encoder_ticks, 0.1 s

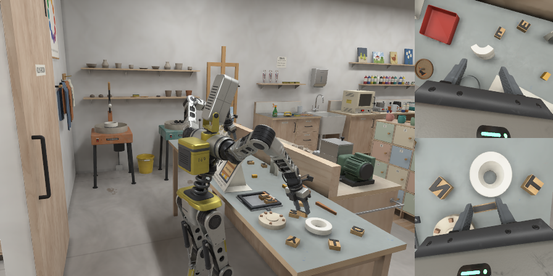R joints 32 127 -69 133 -109 32 32, 254 -488 104, 34 -16 -93, -7 -99 15, 49. L joints -28 133 15 96 -78 47 23, 532 415 255, 48 19 -86, -5 -97 -25, 70. Torso joints 474. Base. Camera -835 -1272 745, 54 81 -23, 83 -55 2
2415,3490,1259,3556,810,2414,2409,49,1729,3566,2221,3142,1161,2584,2310,70,474,0,0,2048

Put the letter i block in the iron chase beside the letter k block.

2390,3449,1344,3577,847,2468,2342,40,1729,3566,2221,3142,1161,2584,2309,70,474,0,0,2048
